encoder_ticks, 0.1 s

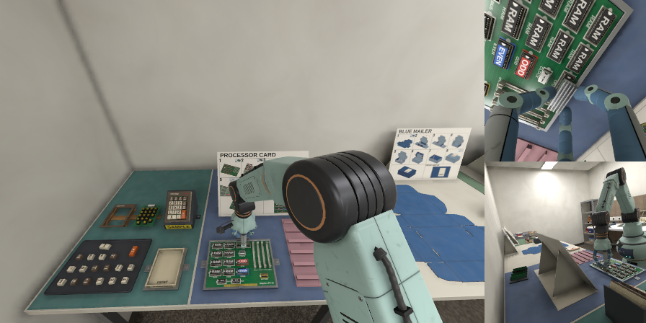R joints -21 32 95 -4 44 24, 473 189 50, -1 0 -100, 100 -1 -1, 27, tips 0 -22 146, 18 11 146, -18 11 146. Torso joints 246. Base. Camera 63 207 690, 83 -3 -56, -4 -100 0
1812,2418,3130,2001,2550,2320,27,0,-22,146,18,11,146,-18,11,146,246,0,0,2048

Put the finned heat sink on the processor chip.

1812,2420,3131,2001,2548,2320,25,0,-21,146,17,10,146,-17,10,146,246,0,0,2048
